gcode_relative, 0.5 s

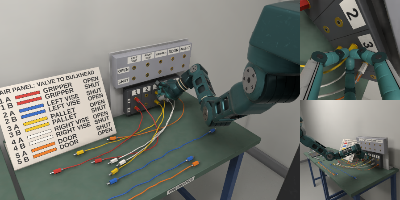R 695 -119 106, 81 7 -58, 36 -84 40, 3, tips 0 -10 152, 7 4 150, -10 6 151. Base. Camera -265 531 739, 74 -45 -50, -50 -86 5

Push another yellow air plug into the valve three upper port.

G91 G1 X-5.6 Y-1.1 Z-1.6 A0.1 B0.6 C0.0 S0.0
